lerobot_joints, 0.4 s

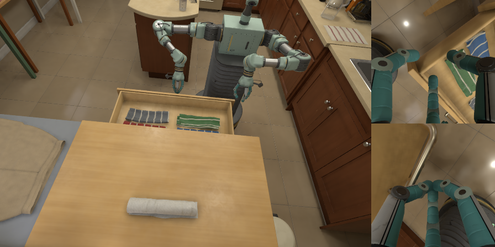R joints 102 95 -127 138 -153 65 39, 358 -415 770, 49 0 -87, -87 0 -49, 0, tips 0 -8 147, 7 3 147, -6 3 147. L joints 103 18 -96 113 -134 104 64, 491 19 912, 38 0 -93, 93 0 38, 50, tips 0 33 146, 28 -16 147, -28 -16 146. Torso joints 257. Base. Camera 1407 -349 1848, -58 1 -82, -8 99 7
{"right_j1.pos": 102.2, "right_j2.pos": 95.3, "right_j3.pos": -127.0, "right_j4.pos": 137.9, "right_j5.pos": -152.6, "right_j6.pos": 65.5, "right_j7.pos": 38.7, "right_grip.pos": 0, "right_thumb_x.pos": 0.0, "right_thumb_y.pos": -7.9, "right_thumb_z.pos": 146.8, "right_index_x.pos": 6.6, "right_index_y.pos": 3.2, "right_index_z.pos": 147.3, "right_middle_x.pos": -6.3, "right_middle_y.pos": 3.3, "right_middle_z.pos": 147.4, "left_j1.pos": 102.6, "left_j2.pos": 17.6, "left_j3.pos": -95.6, "left_j4.pos": 113.0, "left_j5.pos": -134.4, "left_j6.pos": 103.8, "left_j7.pos": 63.7, "left_grip.pos": 35, "left_thumb_x.pos": 0.0, "left_thumb_y.pos": 32.8, "left_thumb_z.pos": 146.4, "left_index_x.pos": 28.4, "left_index_y.pos": -16.3, "left_index_z.pos": 147.0, "left_middle_x.pos": -28.5, "left_middle_y.pos": -16.4, "left_middle_z.pos": 146.4, "t1.pos": 257.2, "forward.pos": 0.0, "left.pos": 0.0, "turn_left.pos": 0.0}

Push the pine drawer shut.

{"right_j1.pos": 101.2, "right_j2.pos": 95.0, "right_j3.pos": -128.5, "right_j4.pos": 137.2, "right_j5.pos": -154.6, "right_j6.pos": 62.8, "right_j7.pos": 41.2, "right_grip.pos": 0, "right_thumb_x.pos": 0.0, "right_thumb_y.pos": -4.9, "right_thumb_z.pos": 144.8, "right_index_x.pos": 1.5, "right_index_y.pos": 0.2, "right_index_z.pos": 144.4, "right_middle_x.pos": -1.2, "right_middle_y.pos": 0.3, "right_middle_z.pos": 144.5, "left_j1.pos": 102.6, "left_j2.pos": 17.6, "left_j3.pos": -95.6, "left_j4.pos": 113.0, "left_j5.pos": -134.4, "left_j6.pos": 103.8, "left_j7.pos": 63.7, "left_grip.pos": 35, "left_thumb_x.pos": 0.0, "left_thumb_y.pos": 32.9, "left_thumb_z.pos": 146.4, "left_index_x.pos": 28.3, "left_index_y.pos": -16.0, "left_index_z.pos": 146.9, "left_middle_x.pos": -28.6, "left_middle_y.pos": -16.4, "left_middle_z.pos": 146.4, "t1.pos": 257.1, "forward.pos": 0.0, "left.pos": 0.1, "turn_left.pos": 0.0}
